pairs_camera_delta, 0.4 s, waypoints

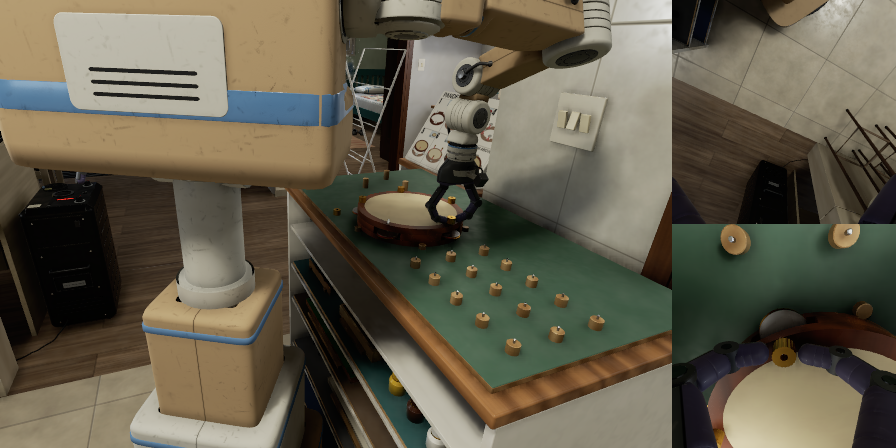R 257 -2 913, -3 92 40, -96 8 -27, 22, tips 0 -20 130, 0 19 131. L -476 -110 937, -3 92 40, -62 30 -73, 126, tips 0 101 126, 0 -101 129. Base. Camera 1290, 3 -92 -40

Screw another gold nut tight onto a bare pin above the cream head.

R: position x=+0 y=+0 z=+0 rotation rx=+1.4 ry=-48.3 rz=-21.0 grip=+1 thumb thumb_x=+0 thumb_y=+0 thumb_z=+0 index index_x=+0 index_y=+0 index_z=+0 | L: position x=+0 y=+0 z=+0 rotation rx=-0.1 ry=+0.0 rz=+0.0 thumb thumb_x=+0 thumb_y=+0 thumb_z=+0 index index_x=+0 index_y=+0 index_z=-1
